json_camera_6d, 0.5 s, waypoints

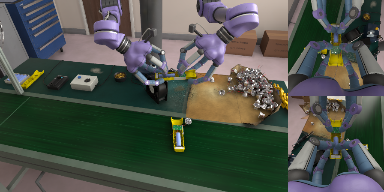R 77 -90 825, 78 48 41, -46 87 -16, 28, tips 0 -19 173, 11 0 169, 8 29 175, -31 -8 175. L 164 -96 817, -60 59 54, -54 -80 26, 49, tips 0 28 179, 29 0 179, 0 -41 179, -40 0 178. Camera 661, -5 -77 -63
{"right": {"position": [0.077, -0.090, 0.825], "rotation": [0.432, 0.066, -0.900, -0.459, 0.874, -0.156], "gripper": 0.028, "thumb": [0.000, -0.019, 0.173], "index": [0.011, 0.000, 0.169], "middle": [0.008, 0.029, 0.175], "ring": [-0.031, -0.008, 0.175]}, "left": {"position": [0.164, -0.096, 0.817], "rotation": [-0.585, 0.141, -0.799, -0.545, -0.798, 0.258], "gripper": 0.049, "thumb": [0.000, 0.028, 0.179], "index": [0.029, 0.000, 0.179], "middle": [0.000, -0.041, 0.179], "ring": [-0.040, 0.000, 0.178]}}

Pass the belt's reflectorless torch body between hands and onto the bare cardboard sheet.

{"right": {"position": [0.077, -0.090, 0.825], "rotation": [0.431, 0.066, -0.900, -0.459, 0.875, -0.156], "gripper": 0.014, "thumb": [0.000, -0.018, 0.172], "index": [0.011, 0.000, 0.169], "middle": [0.000, 0.016, 0.169], "ring": [-0.018, 0.000, 0.169]}, "left": {"position": [0.164, -0.096, 0.817], "rotation": [-0.585, 0.141, -0.799, -0.545, -0.798, 0.258], "gripper": 0.031, "thumb": [0.000, 0.019, 0.175], "index": [0.016, 0.000, 0.173], "middle": [0.000, -0.026, 0.174], "ring": [-0.025, 0.000, 0.174]}}
